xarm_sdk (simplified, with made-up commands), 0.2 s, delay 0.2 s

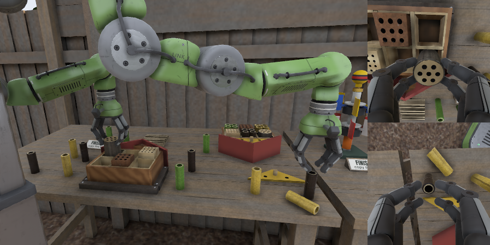R 466 -514 106, 0 0 -100, -40 92 0, 22, tips 18 -19 147, 18 19 146, -18 19 146, -18 -19 146. L 287 108 119, 0 1 -100, -41 91 0, 40, tips 19 28 146, 18 -28 146, -18 -28 146, -18 28 146. Base. Camera -198 -526 404, 80 53 -29, 55 -84 -2
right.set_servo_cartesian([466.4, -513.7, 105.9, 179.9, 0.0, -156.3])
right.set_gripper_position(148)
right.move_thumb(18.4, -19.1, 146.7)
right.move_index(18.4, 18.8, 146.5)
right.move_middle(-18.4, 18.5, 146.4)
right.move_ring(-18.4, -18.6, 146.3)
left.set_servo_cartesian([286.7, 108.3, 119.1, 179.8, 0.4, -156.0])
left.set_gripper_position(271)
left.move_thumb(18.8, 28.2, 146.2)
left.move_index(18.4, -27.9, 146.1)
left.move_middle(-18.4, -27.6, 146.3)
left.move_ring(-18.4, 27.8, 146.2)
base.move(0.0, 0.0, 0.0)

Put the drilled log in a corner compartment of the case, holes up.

right.set_servo_cartesian([466.2, -513.6, 105.9, 179.8, 0.0, -156.3])
right.set_gripper_position(150)
right.move_thumb(18.4, -19.2, 146.7)
right.move_index(18.4, 19.1, 146.5)
right.move_middle(-18.4, 18.7, 146.3)
right.move_ring(-18.4, -18.9, 146.4)
left.set_servo_cartesian([286.8, 108.8, 84.2, 180.0, 0.5, -156.0])
left.set_gripper_position(175)
left.move_thumb(18.8, 24.3, 145.2)
left.move_index(18.4, -22.9, 145.1)
left.move_middle(-18.4, -22.6, 145.3)
left.move_ring(-18.4, 22.8, 145.2)
